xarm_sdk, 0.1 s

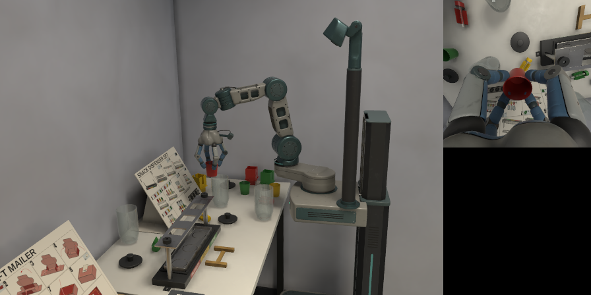R 523 64 257, 1 1 -100, 82 58 1, 48, tips 0 -34 157, 35 0 157, 0 33 158, -31 0 157. Base. Camera -6 1796 851, 26 -93 -28, -97 -26 -4
arm.set_servo_cartesian([523.1, 63.7, 257.1, 179.4, 0.1, 125.2])
arm.set_gripper_position(252)
arm.move_thumb(0.0, -33.9, 157.2)
arm.move_index(34.9, 0.0, 157.4)
arm.move_middle(0.0, 32.7, 157.7)
arm.move_ring(-31.3, 0.0, 156.9)
base.move(0.0, 0.0, 0.0)

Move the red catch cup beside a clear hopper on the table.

arm.set_servo_cartesian([481.9, 14.5, 248.3, 180.1, 0.2, 123.2])
arm.set_gripper_position(173)
arm.move_thumb(0.0, -20.7, 152.6)
arm.move_index(16.9, 3.0, 151.3)
arm.move_middle(-3.0, 11.7, 148.7)
arm.move_ring(-15.4, 3.0, 151.0)
